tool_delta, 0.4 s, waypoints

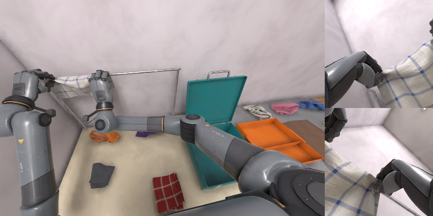R -277 248 448, -18 -3 98, 1 -100 -3, 0, tips 16 40 122, 24 54 124, 6 54 124, -13 53 121. L -476 243 408, -17 42 89, 8 91 -41, 0, tips 17 -40 122, 24 -55 124, 6 -56 124, -14 -59 121. Base. Head -10 45. Camera 682, 0 71 71, 100 0 0

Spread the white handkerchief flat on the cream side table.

R500500498499501500500t501507498i500496498m500498499r500499500 L500500498t501497498i500503499m500500499r500500501 B500500500
